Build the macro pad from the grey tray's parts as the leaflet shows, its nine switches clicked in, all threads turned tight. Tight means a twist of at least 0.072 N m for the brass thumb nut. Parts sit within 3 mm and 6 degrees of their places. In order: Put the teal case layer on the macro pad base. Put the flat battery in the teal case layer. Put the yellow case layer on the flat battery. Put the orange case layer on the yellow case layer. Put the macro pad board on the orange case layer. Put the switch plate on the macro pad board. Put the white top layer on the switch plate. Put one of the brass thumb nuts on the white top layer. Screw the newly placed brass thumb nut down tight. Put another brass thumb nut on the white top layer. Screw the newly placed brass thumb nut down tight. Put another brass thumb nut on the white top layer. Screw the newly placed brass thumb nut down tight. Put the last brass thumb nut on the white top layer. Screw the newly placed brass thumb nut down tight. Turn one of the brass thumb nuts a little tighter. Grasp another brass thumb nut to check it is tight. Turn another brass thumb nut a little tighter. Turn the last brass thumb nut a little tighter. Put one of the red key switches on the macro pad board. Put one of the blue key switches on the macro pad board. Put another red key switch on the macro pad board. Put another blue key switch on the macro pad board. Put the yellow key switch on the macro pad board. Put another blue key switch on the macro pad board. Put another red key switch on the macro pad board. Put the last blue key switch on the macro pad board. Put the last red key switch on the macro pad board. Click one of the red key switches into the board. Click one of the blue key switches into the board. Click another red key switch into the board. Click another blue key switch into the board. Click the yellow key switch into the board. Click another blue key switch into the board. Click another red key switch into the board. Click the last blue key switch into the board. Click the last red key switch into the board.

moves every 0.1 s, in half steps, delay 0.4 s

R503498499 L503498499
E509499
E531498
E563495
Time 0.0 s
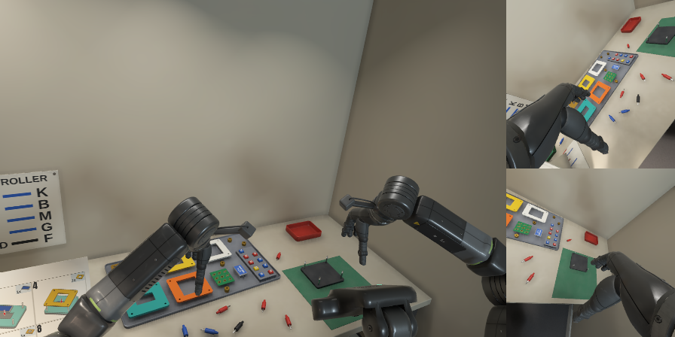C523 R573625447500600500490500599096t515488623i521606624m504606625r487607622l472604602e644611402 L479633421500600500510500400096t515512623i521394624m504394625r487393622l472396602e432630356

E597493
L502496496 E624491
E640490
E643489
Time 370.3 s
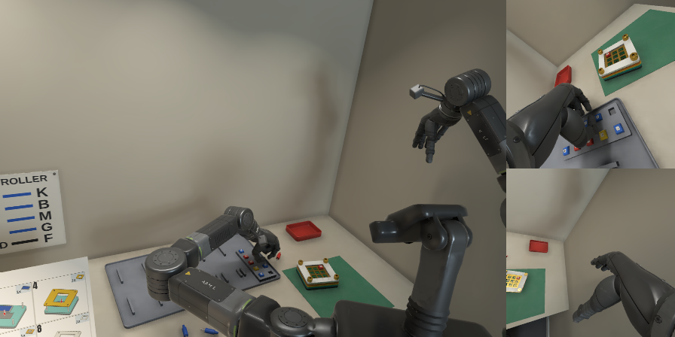C523 R620571488500600500515500599096t515488623i521606624m504606625r487607622l472604602e652576418 L526685505506600504418507444001t518465606i519441607m507457574r490459566l478461560e460641427

hold
L503504499
L503514499499502502500
L503522499
L503522499
L503516499
L503510499
hold
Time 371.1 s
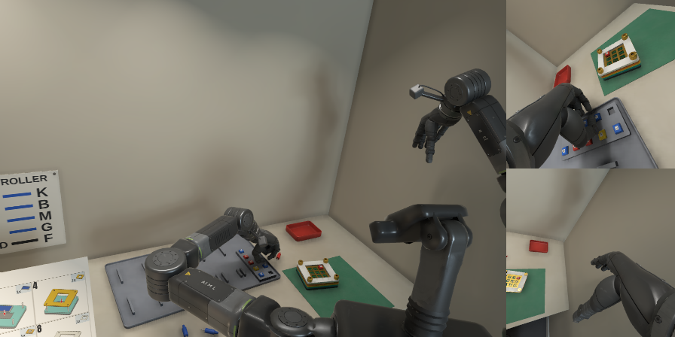C523 R620571488500600500515500599096t515488623i521606624m504606625r487607622l472604602e652576418 L526687505506600504417507444001t518465606i519441607m507457574r490459566l478461560e460642427

hold
hold
Lt500498500i500502500
Lt500495500i500504500
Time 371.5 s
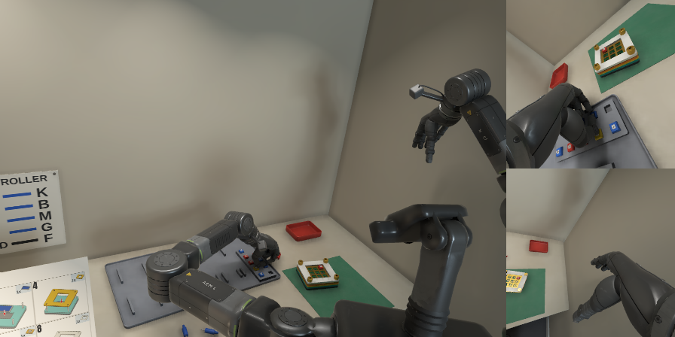C523 R620571488500600500515500599096t515488623i521606624m504606625r487607622l472604602e652576418 L526690505505600504417507444002t518465606i518441607m507457574r490459566l478461560e460643427

Li500504500
Lt500502500i501505500
Li500501500
Lt500500499i500501499m500500499r500500499l500499499
Lt500498499i500501499m500500497r500500497l501500497
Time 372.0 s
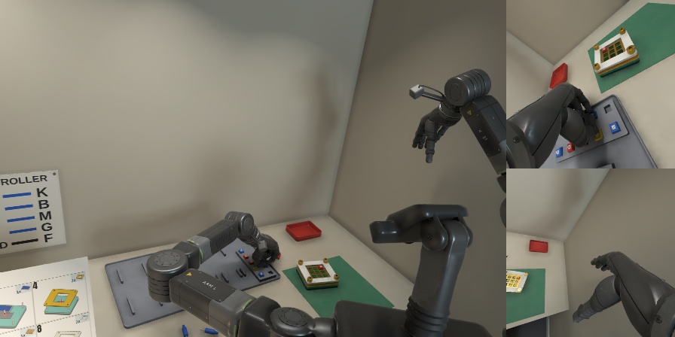C523 R620571488500600500515500599096t515488623i521606624m504606625r487607622l472604602e652576418 L526690505505600504417506444000t518463606i518443608m507457574r490459566l478461560e460643427

Ll501500497
Lt500497499i500502499m500500497r500500497l501500497
Lm500500497r500500497l501500497
Lm500500497
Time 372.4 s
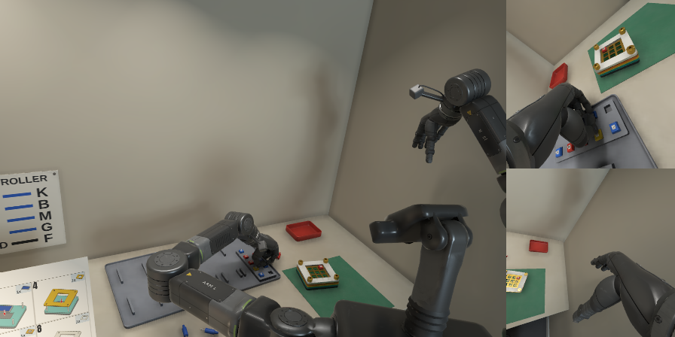C523 R620571488500600500515500599096t515488623i521606624m504606625r487607622l472604602e652576418 L526691505505600504417506444000t518464605i519446607m507457574r490459566l478461560e460643427

Li500502499m500500497r500500497l500500498
Lm500500497l500499498
Lm500500497r499499498
Lr499499498l500499499
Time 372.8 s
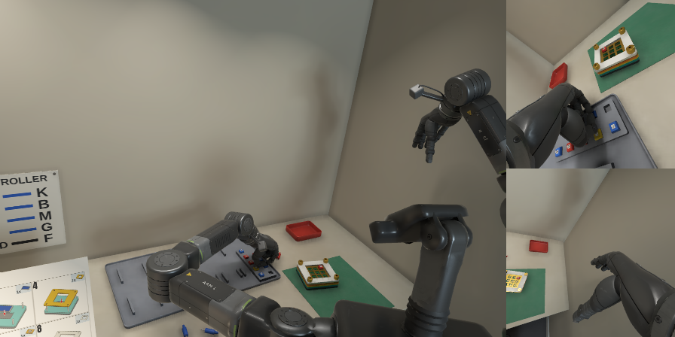C523 R620571488500600500515500599096t515488623i521606624m504606625r487607622l472604602e652576418 L526691505505600504417506444000t517462605i519447607m507457570r490459562l479461556e460643427

Lm500499498l500499499
L501496496
hold
L501496498
Lr500499499
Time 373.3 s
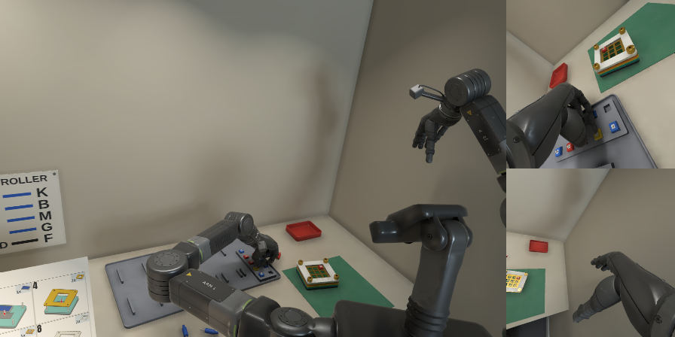C523 R620571488500600500515500599096t515488623i521606624m504606625r487607622l472604602e652576418 L526691505505600504417506444000t517462605i519447607m507457566r490459559l479460553e460643427

L503494499
L503492499
L503488499
L503482497
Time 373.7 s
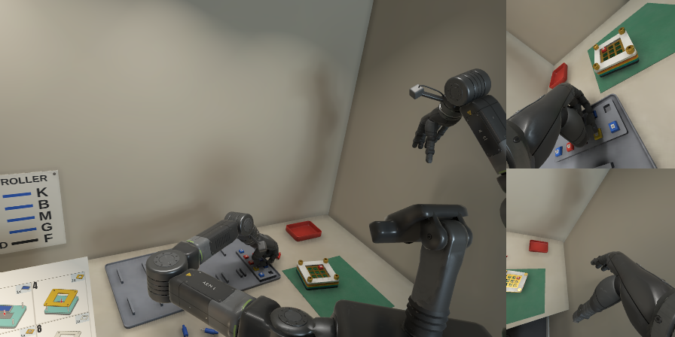C523 R620571488500600500515500599096t515488623i521606624m504606625r487607622l472604602e652576418 L526691505505600504417506444000t517462605i519447607m507456565r490459558l478459552e460643427

L512470495500502500500e503486505
L525456495500504500500
L546448493500508500500
L571450488500512500500
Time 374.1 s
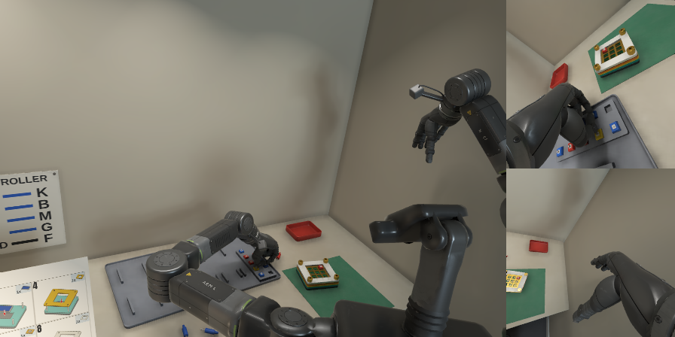C523 R620571488500600500515500599096t515488623i521606624m504606625r487607622l472604602e652576418 L526690505505600504417506444000t517462605i519447607m507456565r490458557l479459552e460643427

L595460485500518500500
L610476484500520500500
L616492483500522500500e554496556
L619498482500522500500e560496556
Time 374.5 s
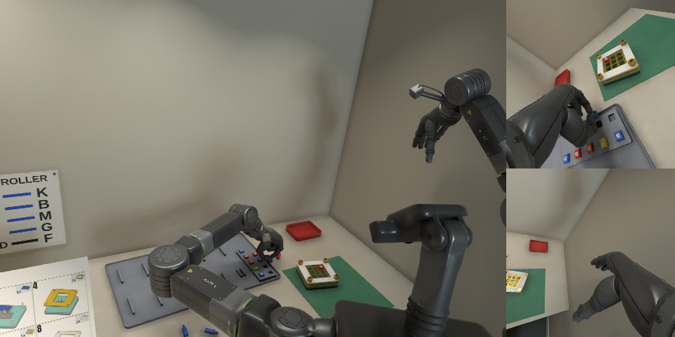C523 R620571488500600500515500599096t515488623i521606624m504606625r487607622l472604602e652576418 L531682505505600504416507447000t517462605i519447607m507456565r490458557l479459552e461640429

L612502482500520500500e561498552
L601508483501518498500
L579516487501514498500
L550520493503510499500
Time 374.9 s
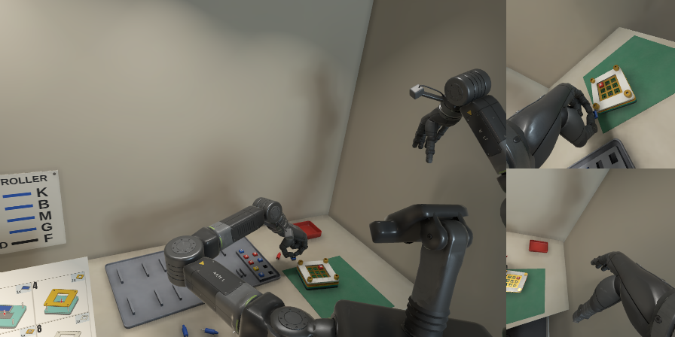C523 R620571488500600500515500599096t515488623i521606624m504606625r487607622l472604602e652576418 L551678502506600503409506458000t517462605i519447607m507456565r490458557l479459552e470639439

L525520495
L508516496500502500500
L501508496
L501504498
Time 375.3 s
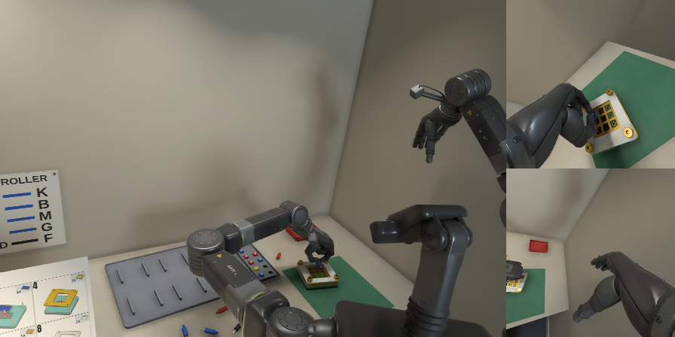C523 R620571488500600500515500599096t515488623i521606624m504606625r487607622l472604602e652577418 L571679499507600502405507470000t517462605i519447607m507456565r490458557l479459552e481640448

hold
hold
hold
hold
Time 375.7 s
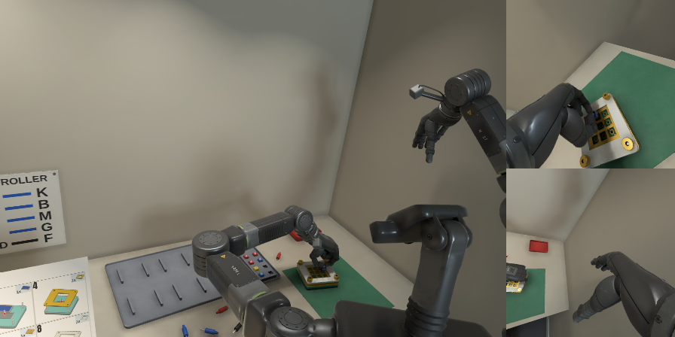C523 R620571488500600500515500599096t515488623i521606624m504606625r487607622l472604602e652576418 L574683499507600502404507472000t517462605i519447607m507456565r490458557l479459552e483642450

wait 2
L501498498500498500500
L501500498497498501500
L501502498496496501500
L503504499496494501500
L503504499
L501506498
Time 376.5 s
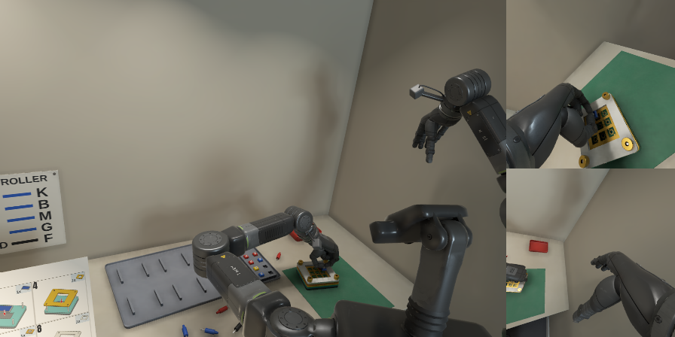C523 R620571488500600500515500599096t515488623i521606624m504606625r487607622l472604602e652576418 L574683499507600502404507472000t517462605i519447607m507456565r490458557l479459552e483642449

L501506498
L501506498
hold
L501502498
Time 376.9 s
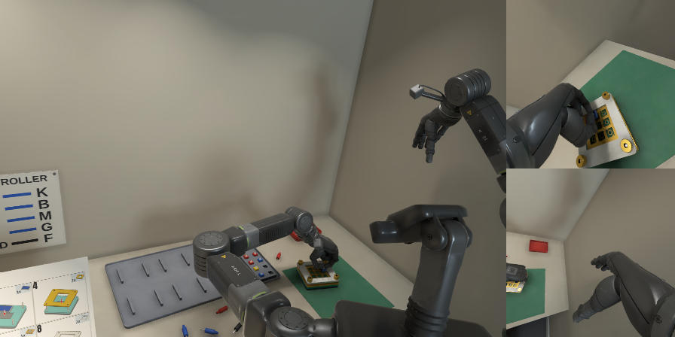C523 R620571488500600500515500599096t515488623i521606624m504606625r487607622l472604602e652576418 L574685499506600499405506469000t517462605i519447607m507456565r490458557l479459552e484642450

hold
hold
hold
hold
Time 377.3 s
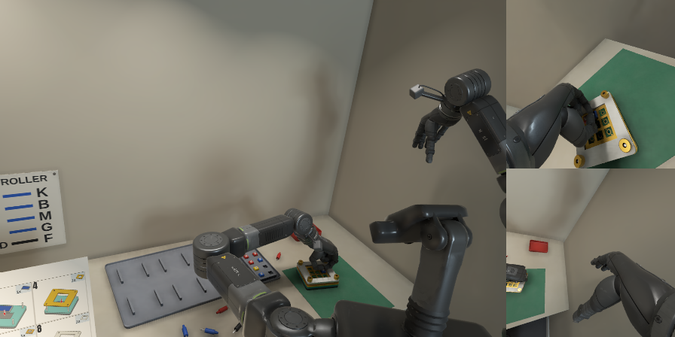C523 R620571488500600500515500599096t515488623i521606624m504606625r487607622l472604602e652576418 L574686499506600499405506469000t517462605i519447607m507456565r490458557l479459552e484643450

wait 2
Lt500499500i500501500
Lt500500499i500501500
Lt500501500i500499500
Lt500502500i500498500
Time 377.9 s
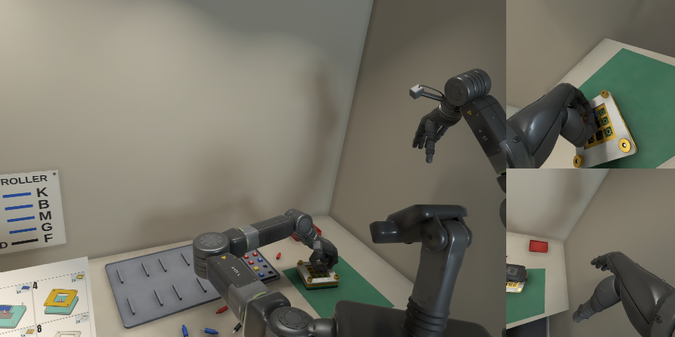C523 R620571488500600500515500599096t515488623i521606624m504606625r487607622l472604602e652576418 L574686499506600499405506469000t517462605i519447607m507456565r490458557l479459552e484643450

Lt500503501i500497500
Lt500502501i499495501m500501504r500501504l500501503
Lm500500506l500501504
Lm499500506l500501503
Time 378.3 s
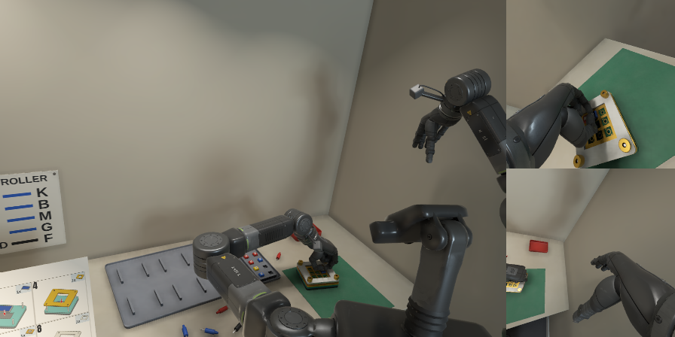C523 R620571488500600500515500599096t515488623i521606624m504606625r487607622l472604602e652576418 L574686499506600499405506469000t517462605i519447607m507456565r490458557l479459552e484643450

Lm499500505r500500502l500500502
L503496499r500500502l500500502
L503492499m500500502r500500502
L501490498498500499500m500500502r500500502l501500502
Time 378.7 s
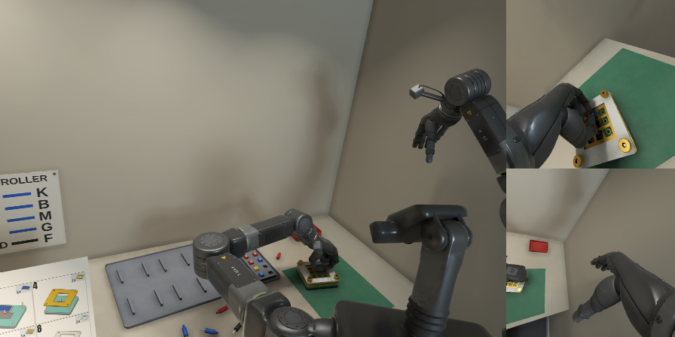C523 R620571488500600500515500599096t515488623i521606624m504606625r487607622l472604602e652576418 L574686499506600499405506469001t517465606i518442608m507456569r490459561l478460555e484643450

L498484499r500500502
L494478500500498500500r500500502
L479470506502496501500l500500501
L458466514502494501500r500501501e479482487
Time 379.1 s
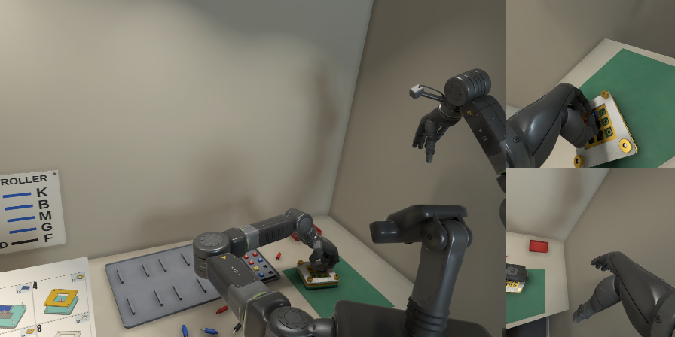C523 R620571488500600500515500599096t515488623i521606624m504606625r487607622l472604602e652576418 L574686499506600499405506469001t517465606i518441608m506457573r490459563l478460557e484643450

L434468524500490500500r500501501l500501501e469484480
L415478530502488501500e462490474
L402490533502486501500e459498469
L396494537502486501500e460500467
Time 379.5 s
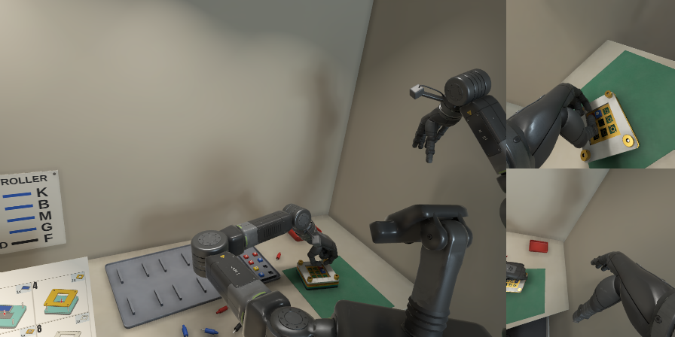C523 R620571488500600500515500599096t515488623i521606624m504606625r487607622l472604602e652576418 L571682500506600499406506467001t517465606i518441608m506457574r490459565l479460559e483641449

L396496537502486501500
L396498537502486501500
L401500536502486501500
L401504534502486501500
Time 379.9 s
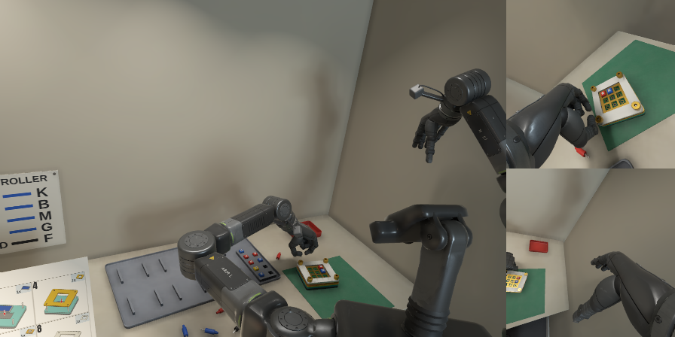C523 R620571488500600500515500599096t515488623i521606624m504606625r487607622l472604602e652576418 L553678507506600501409506459001t517465606i518441608m506457574r490460566l478461560e475639444

L413512532502486501500
L427524526502488501500e489504488
L449530518502492501500
L467528511
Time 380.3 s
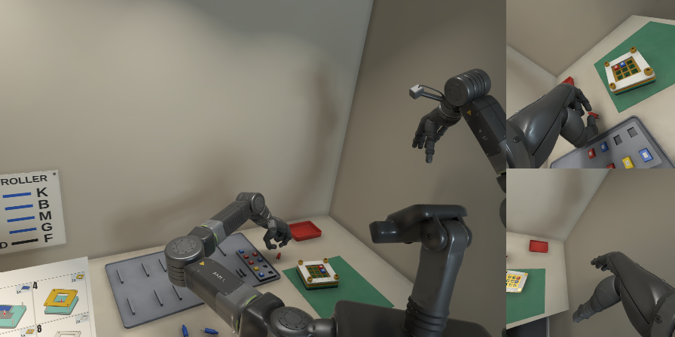C523 R620571488500600500515500599096t515488623i521606624m504606625r487607622l472604602e652576418 L533678514506600503413507451001t517465606i518441608m506457574r490460566l478461560e469640438

L484518504501498503500
L496506501
hold
L503496499500500500500
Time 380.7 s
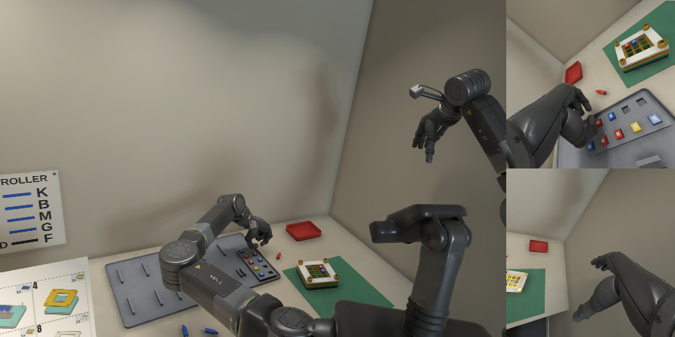C523 R620571488500600500515500599096t515488623i521606624m504606625r487607622l472604602e652576418 L519683519506600504417507445001t517465606i518441608m506457574r490460566l478461560e466641435

hold
hold
hold
hold
hold
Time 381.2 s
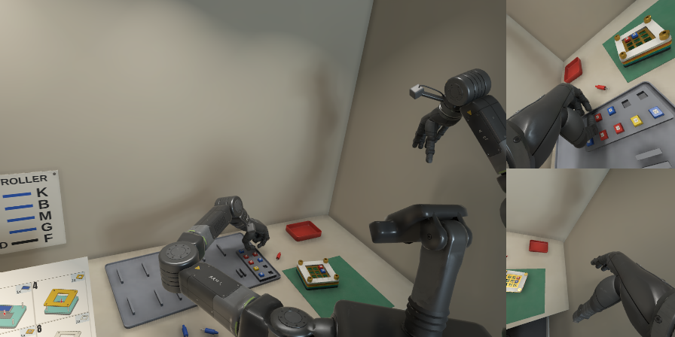C523 R620571488500600500515500599096t515488623i521606624m504606625r487607622l472604602e652576418 L518685520505600504417507444001t517465606i518441608m506457574r490460566l478461560e466642435

L503506497
L503514497
L501520496500498500500
L501522498
L501518498
L503508499
L503502497
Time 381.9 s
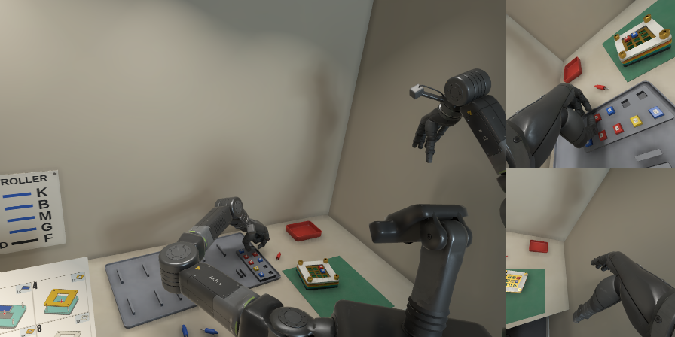C523 R620571488500600500515500599096t515488623i521606624m504606625r487607622l472604602e652576418 L518687520505600504417507444001t517465606i518441608m506457574r490460566l478461560e466643435

Lt500501501
hold
hold
Lt501496500i501505500
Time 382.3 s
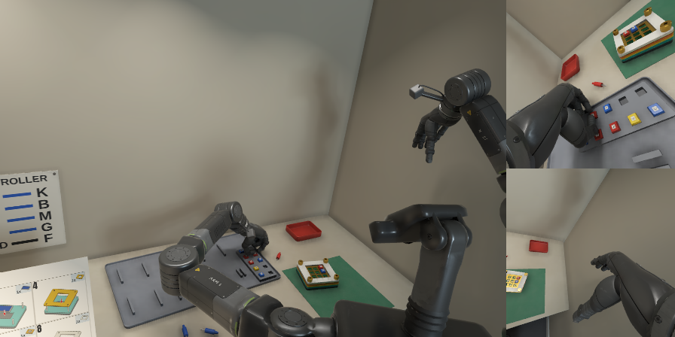C523 R620571488500600500515500599096t515488623i521606624m504606625r487607622l472604602e652576418 L518690520506600504418507444001t517465606i518441608m506457574r490460566l478461560e466644435

hold
Li500505500
Lt500502500i500501500
Lt500500499i500502499m500500499r500500499l501500499
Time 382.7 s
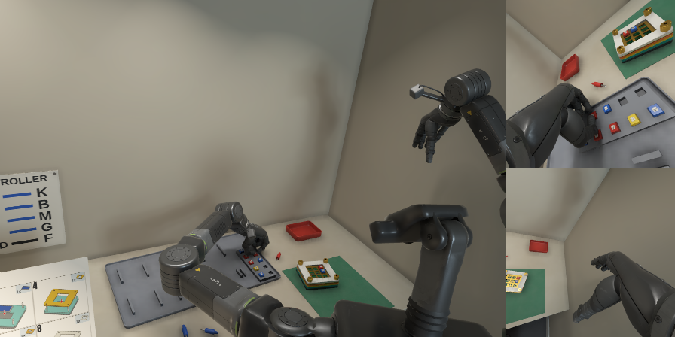C523 R620571488500600500515500599096t515488623i521606624m504606625r487607622l472604602e652576418 L518690520505600504418507444001t517465606i518441608m506457574r490460566l478461560e466644435

Lt500499498i500502498m500500497r500500497l501500497
L501500498
Lt500497499i500503499m500500497r500500497l501500497
Lm500500497r500500497l501500497
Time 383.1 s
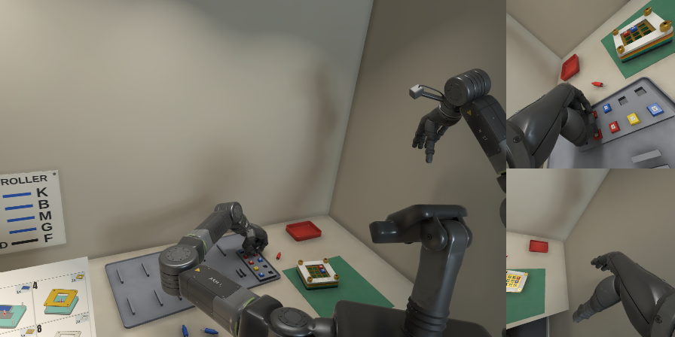C523 R620571488500600500515500599096t515488623i521606624m504606625r487607622l472604602e652576418 L518690520506600504418507443000t518463606i519446608m506457574r490460566l478461560e466644434

Lm500500497
Lm500500497r500500497l500499498
Lm500500497
Lm500500497r500499498l500499499
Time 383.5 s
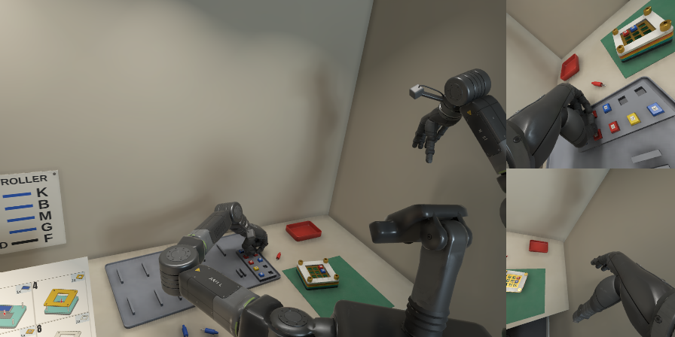C523 R620571488500600500515500599096t515488623i521606624m504606625r487607622l472604602e652576418 L518691520505600504418507444000t517462605i519447607m506457570r490460562l479461556e466644435

hold
L501498498m500499498l500499499
L501496498r499499499l500499499
L501490498
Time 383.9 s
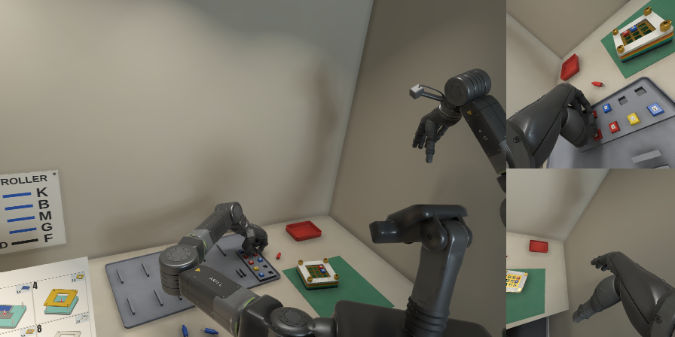C523 R620571488500600500515500599096t515488623i521606624m504606625r487607622l472604602e652576418 L518691520506600504418507444000t517462605i519447607m506456567r490460559l479460554e466644435

L503486499
L508476496t501497499r500499499
L513468493500502500500
L528454485500504500500
L544446478500508500500
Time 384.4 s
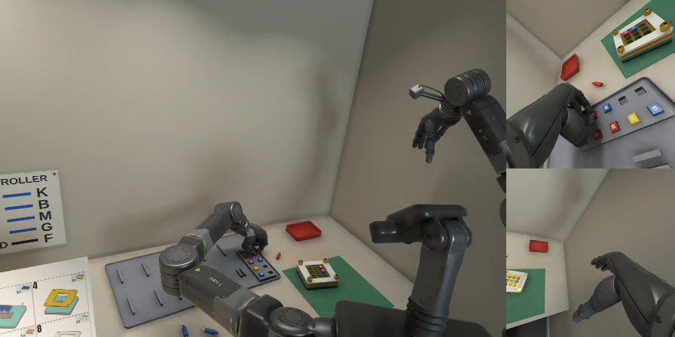C523 R620571488500600500515500599096t515488623i521606624m504606625r487607622l472604602e652576418 L518690520505600504418507444000t517462605i519447607m506455564r490459558l478459553e466644435

L568450469500510500500
L586464459500514500500e512484514
L600480453500516500500e516488517
L605490451500516500500e521494521
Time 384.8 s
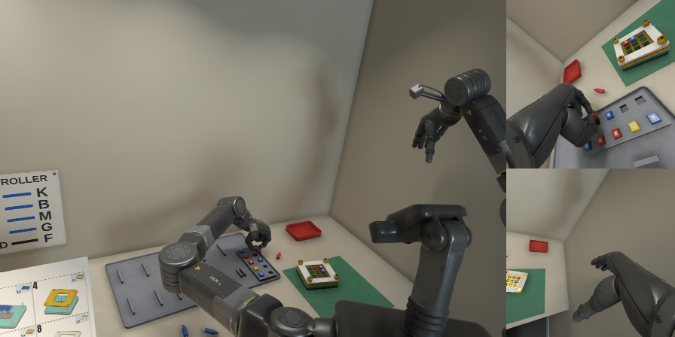C523 R620571488500600500515500599096t515488623i521606624m504606625r487607622l472604602e652576418 L521684518506600504417507445000t518462605i519447607m506455564r490458557l478459552e466642435

L608496450500516500500e527500527
L608498450500516500500e531500528
L608498450500518500500e536500532
L608498450500518500500e542498534
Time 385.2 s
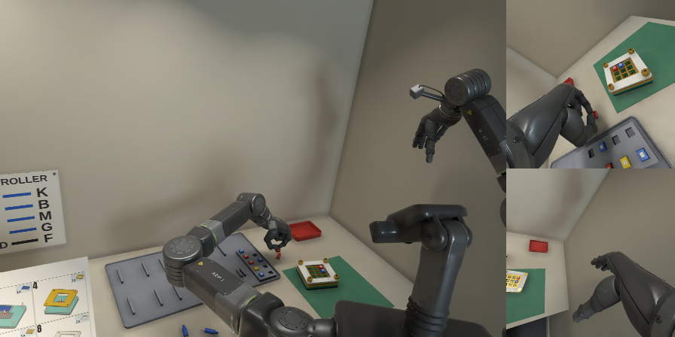C523 R620571488500600500515500599096t515488623i521606624m504606625r487607622l472604602e652576418 L538678511506600503412507453000t518462605i519447607m506455564r490458557l478459552e468639437

L596506454500516500500e541502531
L583514461501512498500e537506528
L556520473501508498500
L534520483500506500500
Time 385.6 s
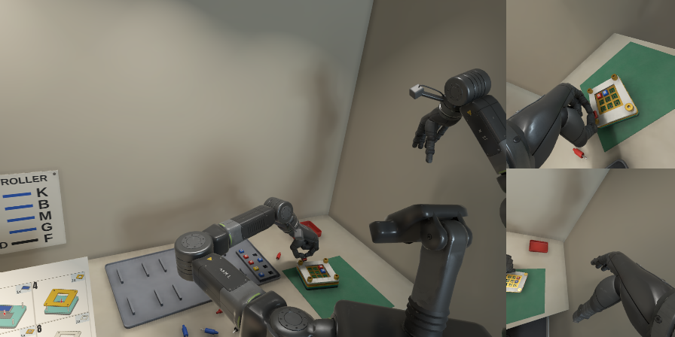C523 R620571488500600500515500599096t515488623i521606624m504606625r487607622l472604602e652576418 L559678501506600503407507464000t518462605i519447607m506455564r490458557l478459552e474639443

L513516493500502500500
L506512495
L501506498
L501504498
